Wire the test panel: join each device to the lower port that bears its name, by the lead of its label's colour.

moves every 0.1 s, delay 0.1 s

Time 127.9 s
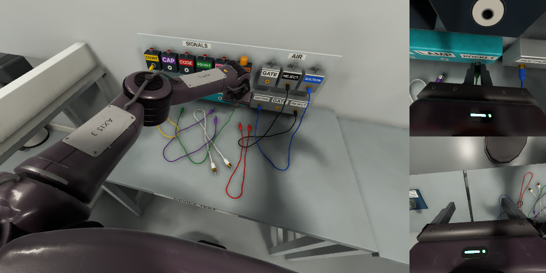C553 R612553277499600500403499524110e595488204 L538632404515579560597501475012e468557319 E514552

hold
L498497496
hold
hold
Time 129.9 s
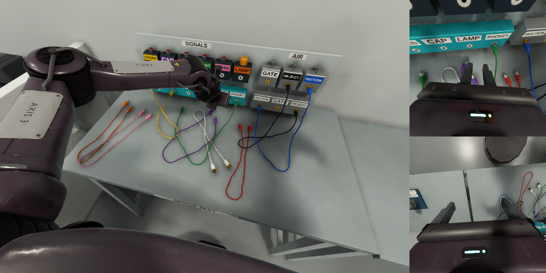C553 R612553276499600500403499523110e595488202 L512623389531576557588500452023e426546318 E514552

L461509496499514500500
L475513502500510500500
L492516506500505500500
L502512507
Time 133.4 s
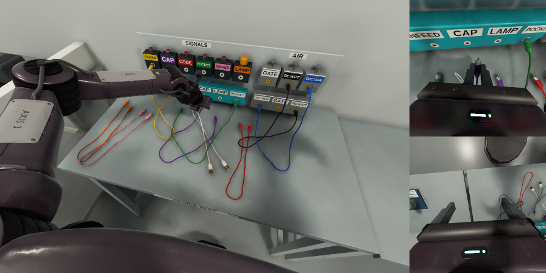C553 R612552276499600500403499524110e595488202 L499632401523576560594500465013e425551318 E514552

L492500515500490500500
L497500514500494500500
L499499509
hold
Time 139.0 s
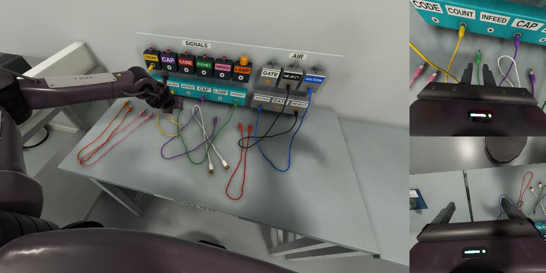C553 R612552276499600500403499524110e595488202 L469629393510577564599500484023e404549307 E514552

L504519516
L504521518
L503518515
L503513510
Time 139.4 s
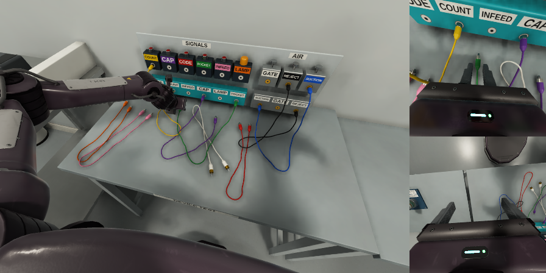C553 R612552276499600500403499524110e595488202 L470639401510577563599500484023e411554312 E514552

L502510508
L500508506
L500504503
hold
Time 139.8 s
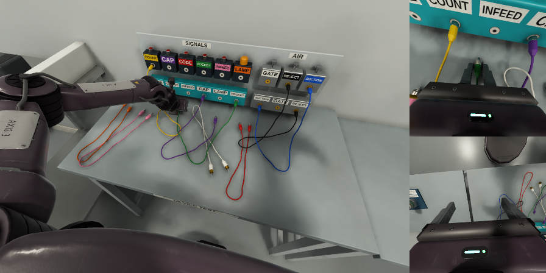C553 R612552276499600500403499524110e595488202 L471643405510577563599500484023e414556313 E514552

hold
L500500499500501500477
hold
hold
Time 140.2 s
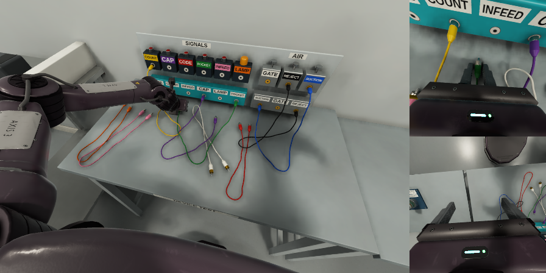C553 R612552276499600500403499524110e595488202 L471643405511577563599500483023e414556313 E514552

hold
hold
hold
L500498498
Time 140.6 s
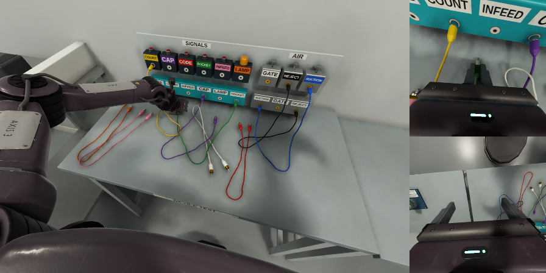C553 R612552276499600500403499524110e595488202 L471643405511577563599500483012e414556313 E514552

L499490492
L496480485
L494469476
L495461472500501500500e478482487
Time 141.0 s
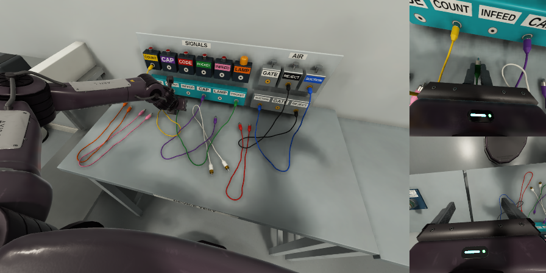C553 R612552276499600500403499524110e595488201 L470638400511577563599500483012e410554311 E514552

L503456476500502500500e486480490
L513455484500502500500
L525460497499502500500
L535465510499503500500
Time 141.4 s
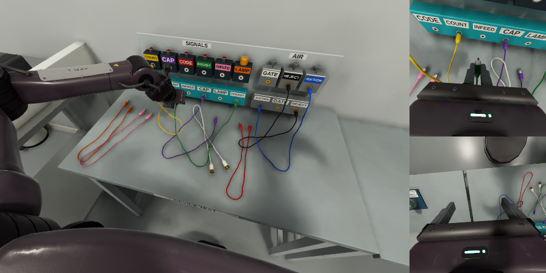C553 R612552276499600500403499524110e596488202 L475617393513576563598499480012e405545308 E514552

L540469516500503500500
L540470518500503500500
L535474518
L528479517501501500500
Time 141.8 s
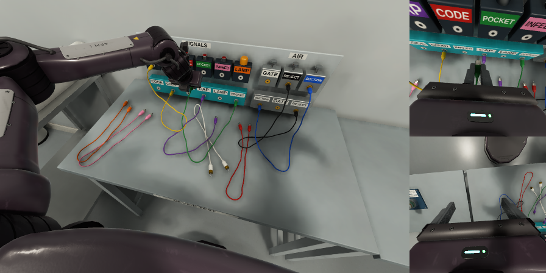C553 R612553276499600500403499524110e595488202 L490605399516577562597499476012e416541314 E514552

L518487517501501500500
L509494516
L502498509
L499499502
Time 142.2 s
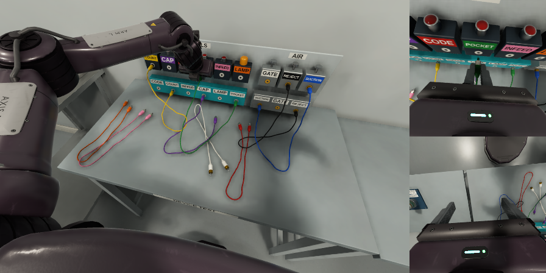C553 R612553276499600500403499524110e595488201 L497601407516577562597500475012e428539318 E514552

L499499499
hold
hold
L500500502
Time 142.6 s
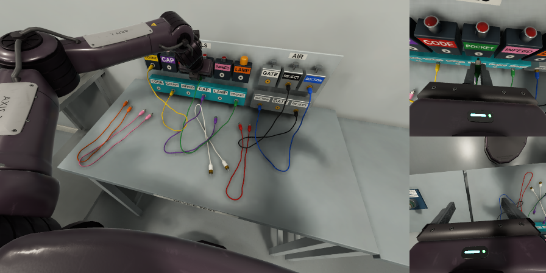C553 R612552276499600500403499524110e595488202 L498601407516577562597500475012e428539318 E514552

L501500505
L501500506
L501499507
L501499508
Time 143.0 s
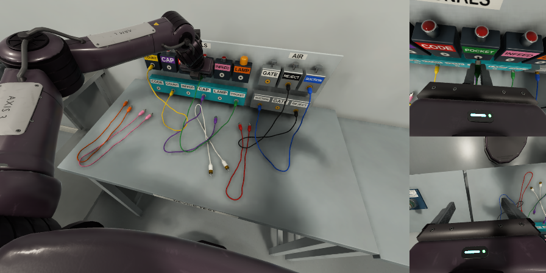C553 R612553276499600500403499524110e595488202 L498601410516577562597500475012e430539318 E514552

L502499509
L503499514
L504499519
L503499516502500499500
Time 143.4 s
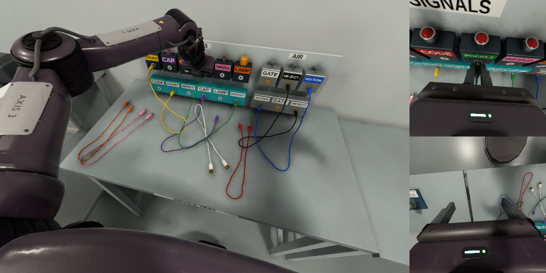C552 R612552277499600501403499523110e596488204 L500601414515578560597500475012e436540322 E514552

L502499514
L500499506
L498499497e486496497
L498499496
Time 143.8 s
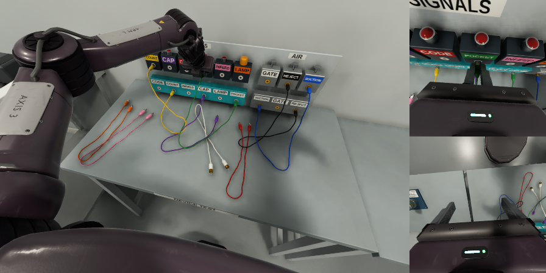C553 R612553277499600500403499524110e595488203 L499601412516577562597500475012e433539319 E514552

L499499496
hold
hold
L500498497500501500511
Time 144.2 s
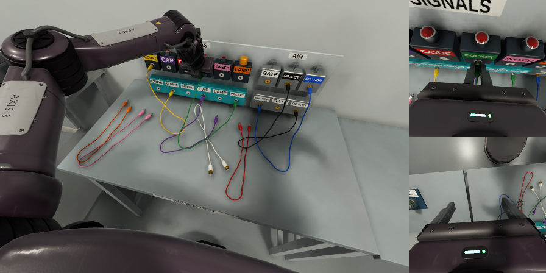C553 R612552276499600500403499524110e595488201 L499601412516576562597500475012e431539318 E514552

hold
L499498496500500500500
hold
L498497497
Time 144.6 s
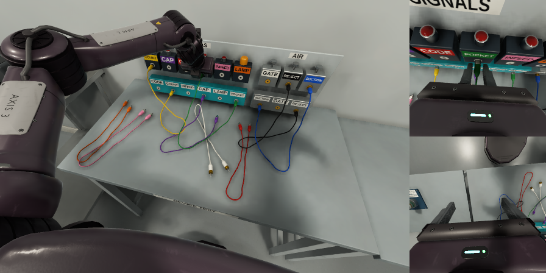C553 R612552276499600500403499524110e595488201 L499601411516576562597500475023e431539319 E514552

L497491491
L496484482
L498483467
L501488454
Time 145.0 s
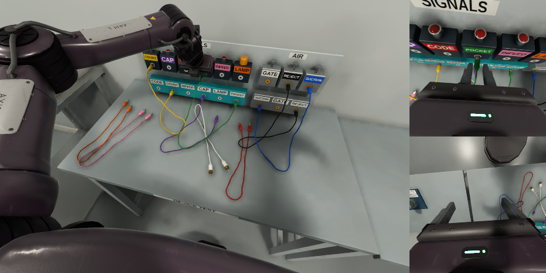C553 R612553276499600500403499524110e595488201 L498596405516576562597500475023e428537317 E514552

L505502449500499500500
L509514449
L512521450e499503500
L513521451
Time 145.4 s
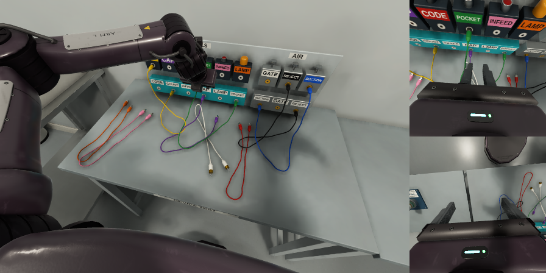C553 R612552276499600500403499524110e595488202 L502600381516576563597500476023e421536315 E514552

L512521452499499500500
L511519454
L508515463
L505510475
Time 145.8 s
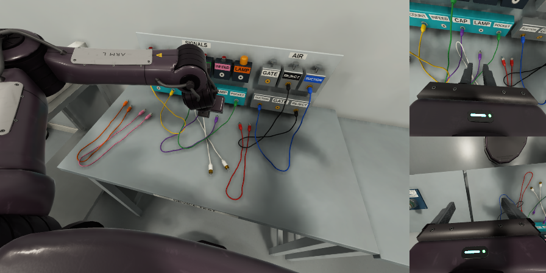C553 R612552276499600500403499524110e595488202 L507608362515577563597499477023e424538317 E514552

L502505487
hold
L499500499
hold
L499500500
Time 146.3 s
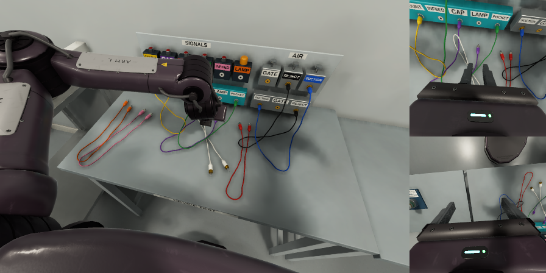C553 R612552276499600500403499524110e595488202 L508610359515577562597500477023e425539317 E514552

L501507506
L503516513
L504525521
L506532526501500500500e511514505
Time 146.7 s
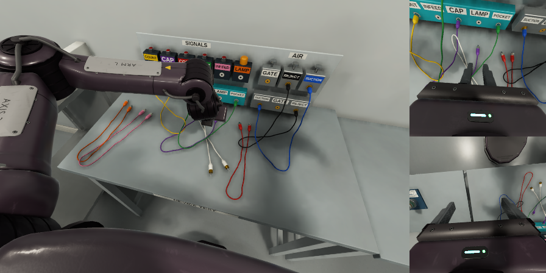C553 R612552276499600500403499524110e595488202 L509616365515577562597500477023e427543318 E514552

L507535529e514514505
L507536529
L505534527
L505530525
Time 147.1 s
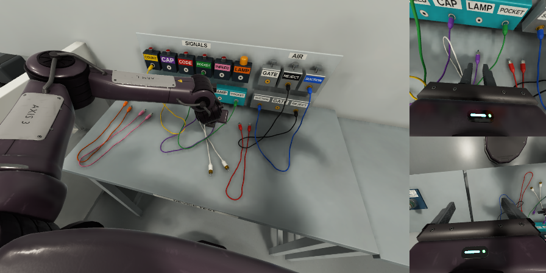C553 R612553276499600500403499523110e595488202 L512633378515577563597500477023e433550320 E514552

L504524520
L503518514
L502512510
L501510507
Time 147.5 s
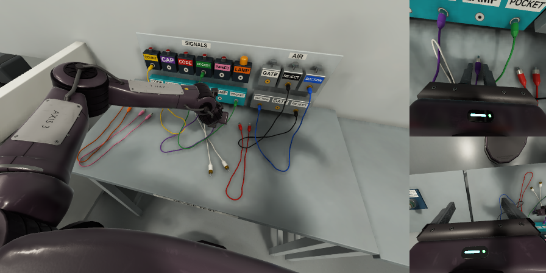C553 R612553276499600500403499524110e595488202 L514641385515576563597500477023e437554320 E514552

L500505504
hold
hold
L499500499500500500477
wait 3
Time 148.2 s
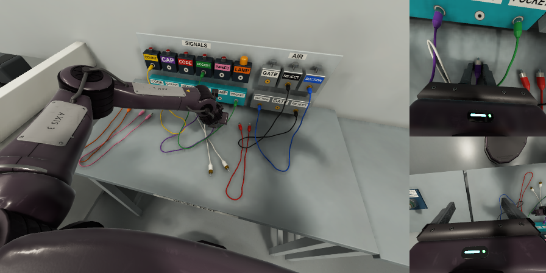C553 R612553276499600500403499524110e595488202 L514643386515576563597500477023e439556321 E514552

hold
hold
L500497499
L499488496
